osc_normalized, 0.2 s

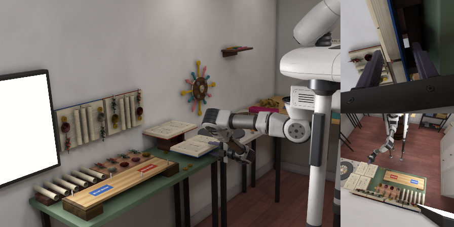R 803 -225 50, 100 0 -1, -1 0 -100, 47. Base. Camera -254 1291 723, 64 -73 -25, -76 -65 -5

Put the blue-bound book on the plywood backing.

[0.000, -0.003, 0.001, 0.000, 0.000, 0.000, 0.88, 0.000, 0.000, 0.000]
